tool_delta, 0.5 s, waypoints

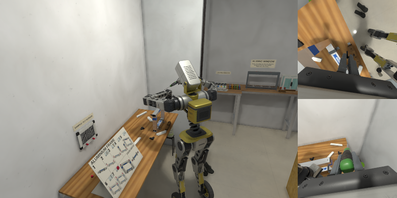R 245 651 1945, -69 57 44, 45 -14 88, 28. L 166 889 1770, 0 100 0, 47 0 -88, 7. Base. Camera 1061, -2 39 92, 100 6 0

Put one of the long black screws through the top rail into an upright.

R500500500500500500472 L494445368499500461493 B500500500
